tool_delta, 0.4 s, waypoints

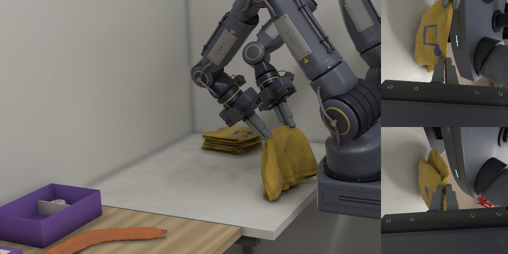R 249 414 1690, 33 81 -48, 61 -57 -54, 6. L 174 416 1608, 64 76 -8, 61 -57 -55, 3. Base. Camera 1362, -1 23 97, 100 5 0

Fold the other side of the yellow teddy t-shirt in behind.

R499460495501500500501 L502461495500501501497 B500500500
